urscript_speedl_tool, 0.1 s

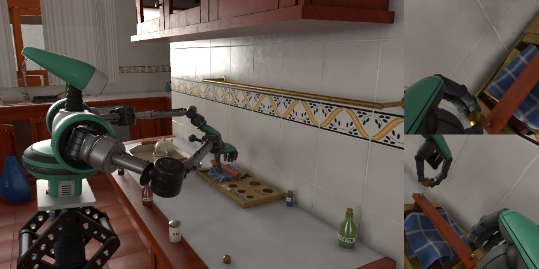R 89 465 1404, 8 92 38, 50 -37 78, 45, tips 15 17 124, 21 77 125, 4 77 125, -12 78 121, -28 79 109. L 52 475 1638, 0 100 -2, -99 0 -10, 11, tips 16 -37 122, 24 -64 125, 7 -61 124, -10 -43 56, -22 -42 51. Base. Camera 591, 0 23 97, 100 1 0

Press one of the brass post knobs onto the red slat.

speedl(in_tool([-0.003, -0.003, -0.004, 0.00, 0.00, 0.00]), a=5) # right
rq_move(134) # right
set_thumb([0.000, 0.000, 0.000]) # right
set_index([0.000, 0.000, 0.000]) # right
set_middle([0.000, 0.000, 0.000]) # right
set_ring([0.000, 0.000, 0.000]) # right
set_little([0.000, 0.000, 0.000]) # right
speedl(in_tool([0.002, -0.004, 0.003, 0.00, 0.00, 0.00]), a=5) # left
rq_move(255) # left
set_thumb([-0.005, 0.036, 0.025]) # left
set_index([0.001, -0.033, 0.020]) # left
set_middle([0.005, -0.020, 0.010]) # left
set_ring([0.000, 0.000, 0.000]) # left
set_little([0.000, 0.000, 0.000]) # left
set_base([0.000, 0.000, 0.00])
